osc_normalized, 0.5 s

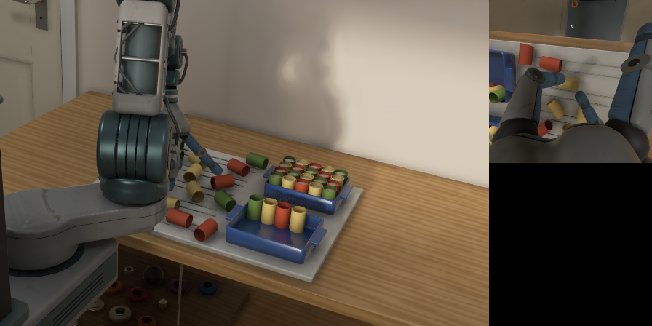R 416 -49 77, -27 -18 -94, 60 74 -31, 33, tips 0 -26 157, 124 0 138, 0 26 158, -124 0 138. Base. Camera -736 -620 764, 85 29 -44, 37 -93 9

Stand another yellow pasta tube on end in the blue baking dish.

[0.001, 0.033, 0.004, -0.207, 0.038, 0.531, 0.59, 0.000, 0.000, 0.000, 0.000, 0.000, 0.000, 0.000, 0.000, 0.000, 0.000, 0.000, 0.000, 0.000, 0.000, 0.000]
